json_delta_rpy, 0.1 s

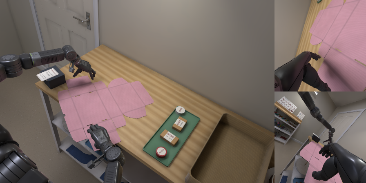R 379 -175 926, 20 53 -82, 29 77 57, 63, tips 15 8 125, 21 86 126, 4 86 126, -12 86 122, -28 88 109. L 683 198 924, 2 29 -96, -72 67 19, 96, tips 15 12 123, 24 -106 124, 6 -106 125, -10 -40 66, -21 -39 60. Base. Camera -52 -646 1893, 62 36 -70, 58 -81 9

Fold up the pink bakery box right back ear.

{"right": {"position": {"x": -6.5, "y": 3.4, "z": -5.2}}, "left": {"position": {"x": 4.8, "y": 3.0, "z": -7.4}}}
